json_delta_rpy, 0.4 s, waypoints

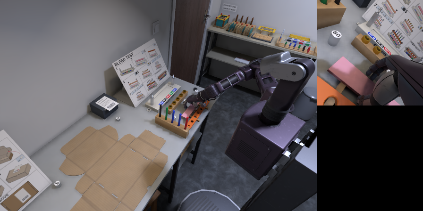R 469 -147 27, 0 0 -100, 96 27 0, 42, tips 12 12 105, 20 67 106, 6 66 106, -8 34 56, -17 32 50. Base. Camera -31 564 843, 54 -49 -69, -65 -76 3

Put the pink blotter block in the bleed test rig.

{"arm": {"position": {"x": -0.2, "y": -0.6, "z": -4.0}, "grip": 0.28, "thumb": {"thumb_x": 0.0, "thumb_y": 0.0, "thumb_z": 0.1}, "index": {"index_x": 0.0, "index_y": -7.1, "index_z": 0.0}, "middle": {"middle_x": 0.0, "middle_y": -2.2, "middle_z": -0.8}, "ring": {"ring_x": -0.1, "ring_y": -0.4, "ring_z": -0.2}, "little": {"little_x": -0.5, "little_y": 0.0, "little_z": 0.3}}, "base": {"forward": 0.0, "left": 0.1, "turn_left": 0.0}}
